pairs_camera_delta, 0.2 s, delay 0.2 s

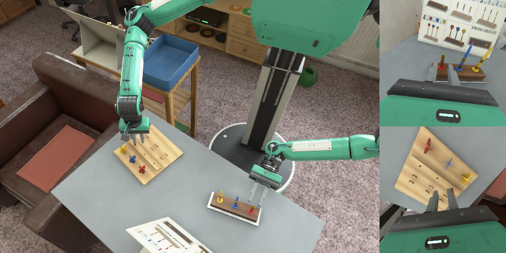R -212 55 1108, 1 61 79, -100 2 0, 22. L 241 273 980, -46 84 -30, -88 -38 29, 26. Base. Camera 1012, 0 -60 -80

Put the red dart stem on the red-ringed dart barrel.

R: position x=-32 y=-11 z=+23 rotation rx=-0.1 ry=-6.5 rz=-8.2 | L: position x=+0 y=+0 z=+0 rotation rx=+0.0 ry=-0.1 rz=+0.0 | base forward=+0 left=+0 turn_left=+0.0
